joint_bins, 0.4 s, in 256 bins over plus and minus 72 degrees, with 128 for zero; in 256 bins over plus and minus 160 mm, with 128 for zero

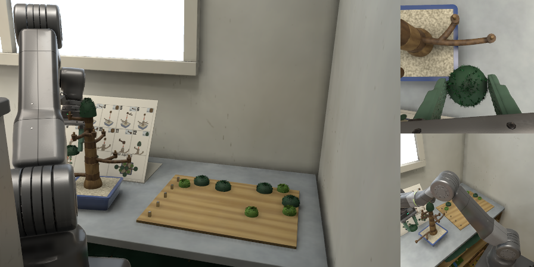R joints -22 56 54 7 90 18, 611 175 144, -35 -2 -94, -4 100 0, 52. Torso joints 465. Base. Camera -518 -308 555, 95 5 -29, 6 -100 2

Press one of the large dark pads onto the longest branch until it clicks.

124 125 137 128 123 129 99 128 128 128 128
